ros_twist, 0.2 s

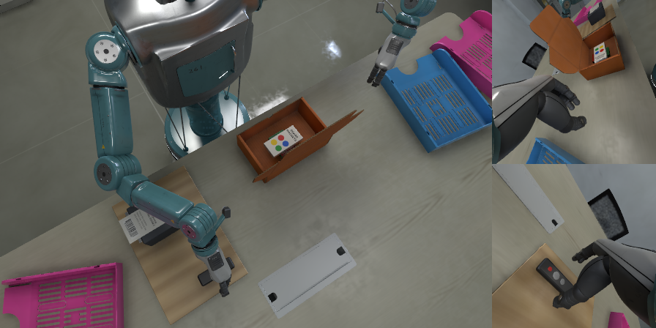R 690 -285 815, -1 -22 -98, 100 -3 0, 87, tips 16 -3 124, 21 96 127, 4 102 125. L 451 431 908, 0 0 -100, -57 82 0, 26, tips 15 -26 124, 21 -67 125, 4 -67 125. Base. Camera 745 -222 1744, -28 18 -94, 53 85 0

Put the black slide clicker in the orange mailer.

right_twist: {linear: {x: -0.003, y: 0.001, z: -0.125}, angular: {x: 0.00, y: 0.00, z: 0.00}}
right_gripper: {position: 0.079}
right_thumb: {thumb_x: -0.004, thumb_y: 0.023, thumb_z: -0.002}
right_index: {index_x: -0.001, index_y: 0.002, index_z: 0.005}
right_middle: {middle_x: 0.000, middle_y: -0.018, middle_z: 0.000}
left_twist: {linear: {x: 0.000, y: 0.000, z: 0.000}, angular: {x: 0.00, y: 0.00, z: 0.00}}
left_gripper: {position: 0.026}
left_thumb: {thumb_x: 0.000, thumb_y: 0.000, thumb_z: 0.000}
left_index: {index_x: 0.000, index_y: 0.000, index_z: 0.000}
left_middle: {middle_x: 0.000, middle_y: 0.000, middle_z: 0.000}
cmd_vel: {linear: {x: 0.000, y: 0.000}, angular: {z: 0.00}}
